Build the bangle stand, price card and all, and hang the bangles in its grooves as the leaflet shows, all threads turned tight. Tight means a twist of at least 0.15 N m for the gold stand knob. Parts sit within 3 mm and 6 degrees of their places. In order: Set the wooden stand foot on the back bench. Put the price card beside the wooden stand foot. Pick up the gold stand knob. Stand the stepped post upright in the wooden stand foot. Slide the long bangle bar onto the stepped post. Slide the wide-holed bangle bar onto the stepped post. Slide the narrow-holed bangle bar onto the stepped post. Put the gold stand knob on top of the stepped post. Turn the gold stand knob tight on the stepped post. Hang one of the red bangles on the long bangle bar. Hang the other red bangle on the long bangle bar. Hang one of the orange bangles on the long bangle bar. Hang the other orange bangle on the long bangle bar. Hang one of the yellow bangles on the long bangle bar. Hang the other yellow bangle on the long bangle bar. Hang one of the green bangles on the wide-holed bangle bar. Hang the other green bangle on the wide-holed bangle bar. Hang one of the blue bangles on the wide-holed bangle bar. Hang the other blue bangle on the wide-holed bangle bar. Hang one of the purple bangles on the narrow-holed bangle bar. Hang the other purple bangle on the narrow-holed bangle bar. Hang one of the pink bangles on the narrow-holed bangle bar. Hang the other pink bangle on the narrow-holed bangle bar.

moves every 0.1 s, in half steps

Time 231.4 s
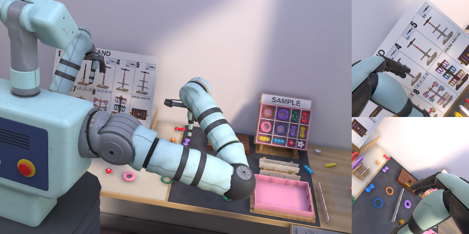C532 R533691543500600500531500595081t513490603i518589604m503590605e554671455 L447689613500600500469500405081t513510603i518411604m503410605e410698550

R497496499 L497496499
Le492500507
Le479502516
L496498497e476502518
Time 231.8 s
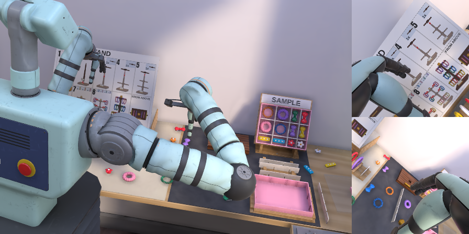C532 R533691543500600500531500595081t513490603i518589604m503590605e554671456 L447689613500600500469500405081t513510603i518411604m503410605e408699552

Le485502513
hold
hold
hold
B504498504
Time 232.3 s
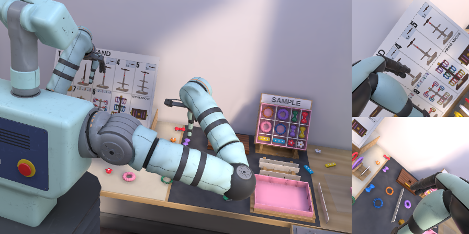C532 R533691543500600500531500595081t513490603i518589604m503590605e554671456 L446689613500600500469500405081t513510603i518411604m503410605e406699553

B515492517
B528484532
B537479543
B539478545
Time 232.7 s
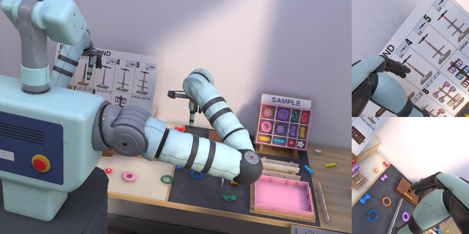C532 R535691560500600500523500597081t513490603i518589604m503590605e564671476 L443689622500600500477500403081t513510603i518411604m503410605e408699560

B535480539
B523487526
B509495511
hold
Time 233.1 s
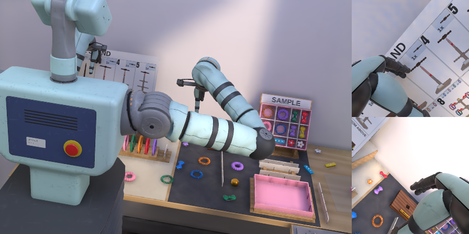C532 R538692580500600499515501599081t513490603i518589604m503590605e572671495 L441690634500600499485499401081t513510603i518411604m503410605e411699566

hold
hold
hold
hold
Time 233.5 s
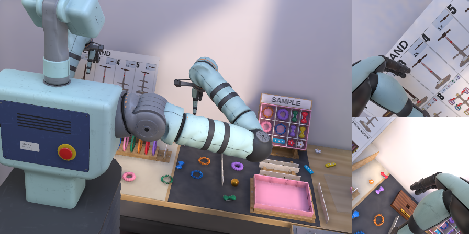C532 R537691577500600500515500599081t513490603i518589604m503590605e572671496 L440689632500600500485500401081t513510603i518411604m503410605e410699567

hold
hold
hold
hold
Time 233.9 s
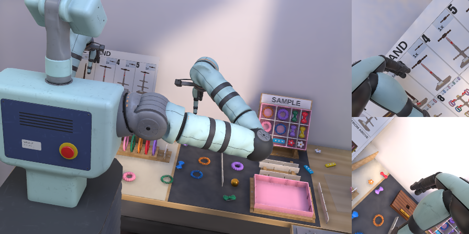C532 R537691578500600500515500599081t513490603i518589604m503590605e572671495 L440689632500600500485500401081t513510603i518411604m503410605e411699567

L500496500
R500496500e501500504 L498496501e506502504
Re504502505 L497496499e513508508
R497494499e507504508 Le520514510
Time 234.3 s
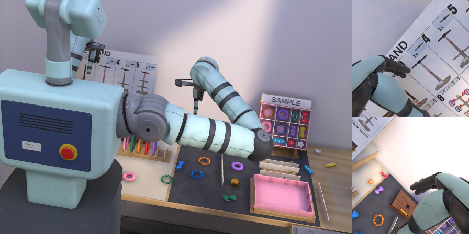C532 R538691578500600500515500599081t513490603i518589604m503590605e572671496 L440689633500600500485500401081t513510603i518411604m503410605e412700567

Re507504508 Le526514512
R497496497e507506508 Le528514513
Re506506506 L497496499e527514511
R497496499e505506507 Le522512509
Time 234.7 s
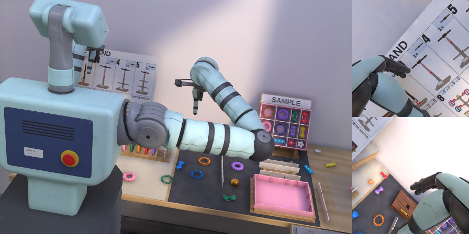C532 R537691578500600500515500599081t513490603i518589604m503590605e574673497 L440689633500600500485500401081t513510603i518411604m503410605e418703570

R497498499 L499498496
hold
R496496495 L497496497
hold
